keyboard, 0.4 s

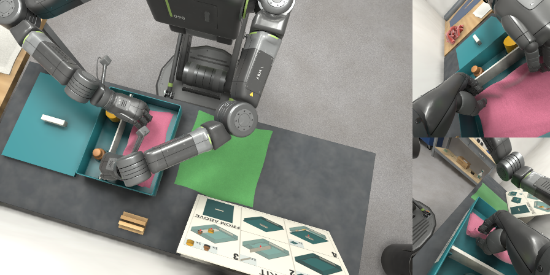R -207 944 323, 13 99 -4, 95 -13 -27, 1, tips 14 40 123, 21 55 126, 4 57 125, -13 53 122, -29 55 110. L -255 944 153, 8 100 -2, 96 -9 -27, 2, tips 16 -42 123, 21 -60 125, 4 -58 125, -13 -58 122, -28 -60 110. Base. Camera 982, 0 97 25, 100 0 0

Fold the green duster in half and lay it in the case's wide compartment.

R> a14 r40 w3 i2 j7 z17 thumb 0 -4 0 index 0 3 -1 middle 0 2 0 ring 1 3 -1 little 1 5 -1 L> a14 r39 w4 i1 j5 z17 thumb -1 6 1 index 0 -2 0 middle 0 -2 0 ring 0 -1 0 little 0 -3 -1
